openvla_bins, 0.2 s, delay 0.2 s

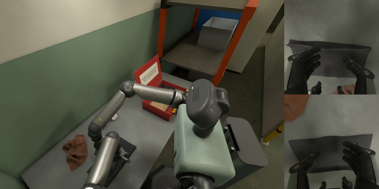R -273 395 952, 4 72 69, 54 -60 59, 60, tips 0 -40 145, 23 38 146, 0 38 147, -23 37 147. L -155 447 894, 0 71 70, -56 58 -59, 60, tips 0 39 145, 23 -38 147, 0 -38 147, -23 -38 146. Base. Camera 1016, -1 -73 -69

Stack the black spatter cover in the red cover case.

128 139 137 128 128 128 122 128 128 128 128 128 128 128 128 128 128 128 128 128 138 138 128 128 128 122 128 128 128 128 128 128 128 128 128 128 128 128 128 128 128
